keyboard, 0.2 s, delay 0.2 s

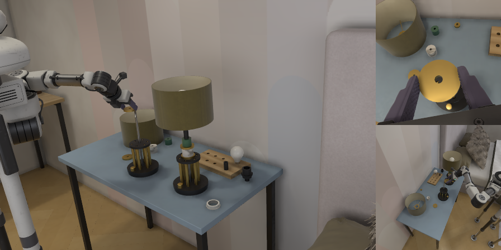R -298 476 1542, 28 71 65, 92 0 -40, 53. Base. Camera 802, -3 35 94, 100 8 0

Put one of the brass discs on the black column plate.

> d1 f10 w2 x10
